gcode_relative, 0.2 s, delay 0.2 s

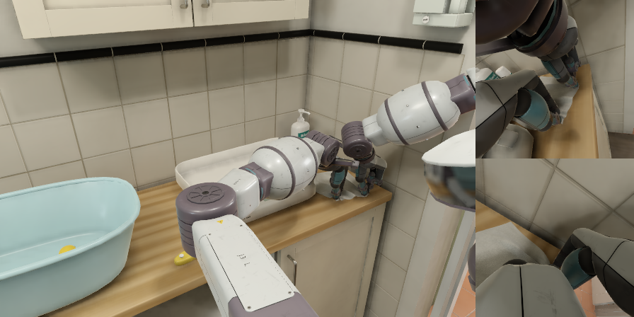R 705 -493 19, 2 0 -100, -2 -100 0, 0, tips 20 49 151, 25 66 153, 9 56 78. L 745 -397 22, -1 -9 -100, -48 87 -8, 0, tips 21 -46 154, 25 -63 155, 9 -56 79. Camera 82 358 625, 78 -44 -44, -50 -86 -3

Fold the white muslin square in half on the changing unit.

T1 G91 G1 X-0.7 Y1.5 Z10.2
T2 G91 G1 X-1.5 Y2.2 Z10.0 A-0.9 B-0.2 C0.0 S0.0
